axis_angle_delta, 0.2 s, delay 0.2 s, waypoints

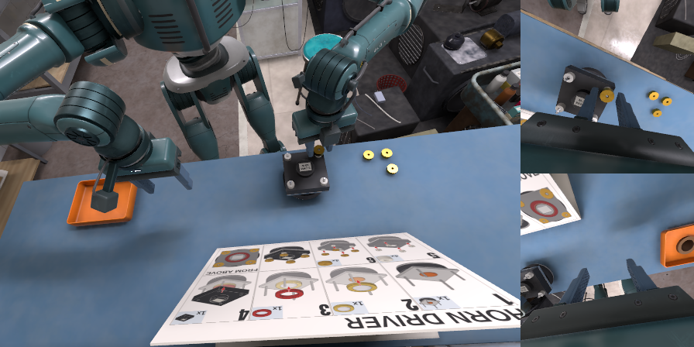R 426 -189 164, 0 -1 -100, -36 -93 1, 68. L 456 132 92, 0 0 -100, 18 98 0, 33. Base. Camera 705 -56 587, -45 8 -89, 41 90 -13

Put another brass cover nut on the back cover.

right position: 0.1 0.0 0.0; rotation: -0.02 -0.22 -0.98 0.4
left position: 1.2 2.7 2.0; rotation: 0.00 0.00 1.00 21.2
base: -0.1 0.0 0.0
